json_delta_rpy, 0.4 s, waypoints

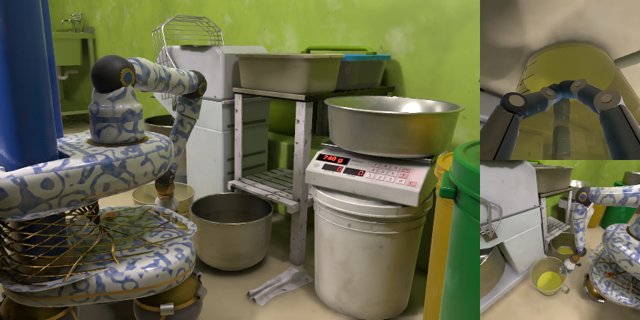R 350 248 117, 23 36 -91, -40 88 25, 0, tips 0 -4 146, 8 1 146, -8 7 146. Camera -414 -1027 769, 64 72 -26, 75 -66 1

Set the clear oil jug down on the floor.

{"arm": {"position": {"x": 0.0, "y": -0.2, "z": -0.4}, "rotation": {"roll": -0.7, "pitch": 0.2, "yaw": 0.0}, "grip": 0.06, "thumb": {"thumb_x": 0.0, "thumb_y": 12.0, "thumb_z": -7.0}, "index": {"index_x": -15.0, "index_y": -7.0, "index_z": -9.5}, "middle": {"middle_x": 13.5, "middle_y": -9.5, "middle_z": -9.5}}}
